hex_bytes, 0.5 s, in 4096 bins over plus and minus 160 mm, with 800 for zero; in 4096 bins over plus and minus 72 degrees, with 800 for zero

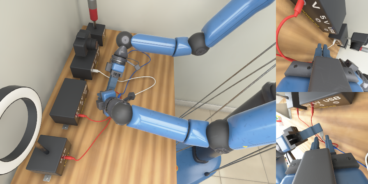R -54 641 427, -23 70 -67, -19 65 74, 24. L -92 653 396, -44 62 65, -16 -76 63, 8. Base. Camera 731, 9 83 55, 99 -11 0

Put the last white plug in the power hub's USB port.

8078058FB800800800BF58078047FA7F58007FDFFF800800800
